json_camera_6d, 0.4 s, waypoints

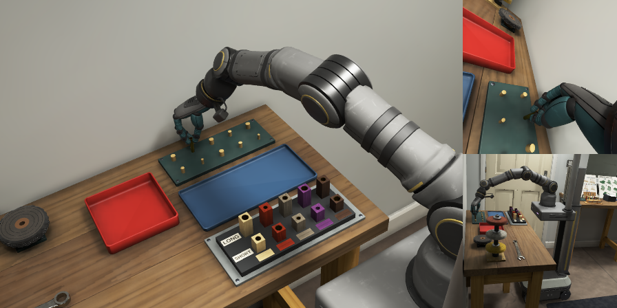R -87 -35 1256, 8 74 67, -96 -12 25, 1, tips 13 33 105, 21 46 105, 5 45 106. Base. Camera 1673, -8 -74 -67
{"arm": {"position": [-0.087, -0.035, 1.256], "rotation": [-0.260, 0.660, -0.705, -0.962, -0.117, 0.245], "gripper": 0.001, "thumb": [0.013, 0.033, 0.105], "index": [0.021, 0.046, 0.105], "middle": [0.005, 0.045, 0.106]}, "base": [0.000, 0.000, 0.000]}

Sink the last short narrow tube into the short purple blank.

{"arm": {"position": [-0.079, -0.054, 1.225], "rotation": [-0.255, 0.664, -0.703, -0.963, -0.110, 0.246], "gripper": 0.000, "thumb": [0.013, 0.035, 0.105], "index": [0.020, 0.046, 0.105], "middle": [0.005, 0.045, 0.105]}, "base": [0.000, 0.000, 0.000]}
